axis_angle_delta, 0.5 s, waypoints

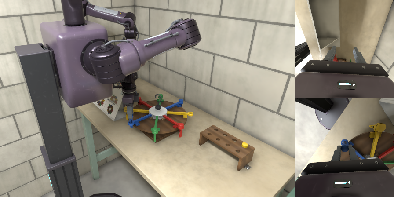R 251 -13 167, 0 0 -100, 65 76 0, 24. L 473 340 271, 0 0 -100, 100 0 0, 56. Base. Camera -182 -817 743, 49 73 -47, 83 -56 -1

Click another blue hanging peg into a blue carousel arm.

right position: 0.0 0.0 -4.1; rotation: 0.58 -0.81 0.04 0.2; gripper: 0.0
left position: 0.0 0.0 0.0
base: 0.0 0.0 0.0
